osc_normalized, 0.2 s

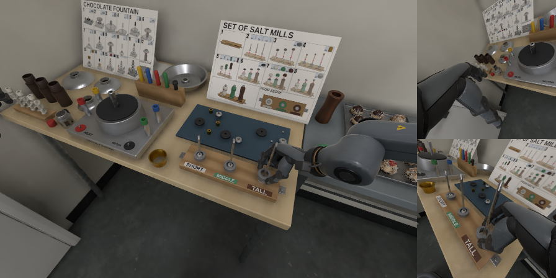R 420 -162 917, -9 40 -91, 99 13 -4, 18, tips 17 22 124, 25 68 125, 6 45 65, -14 43 58. L 443 452 1107, 1 1 -100, -88 -47 -1, 96, tips 17 13 122, 29 -106 123, 6 -107 125, -18 -107 121. Base. Head 0 49. Camera 129 0 1391, 66 0 -75, 0 -100 0

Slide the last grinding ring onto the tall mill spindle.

[0.000, -0.004, -0.088, 0.000, 0.000, 0.000, 0.95, 0.000, 0.000, 0.000, 0.000, 0.000, 0.000, 0.000, 0.000, 0.000, 0.000, 0.000, 0.000, 0.000, 0.000, 0.000, 0.000, 0.000, 0.000, -1.00, 0.000, 0.000, 0.000, 0.000, 0.000, 0.000, 0.000, 0.000, 0.000, 0.000, 0.000, 0.000, 0.000, 0.000, 0.000, 0.000, 0.000]
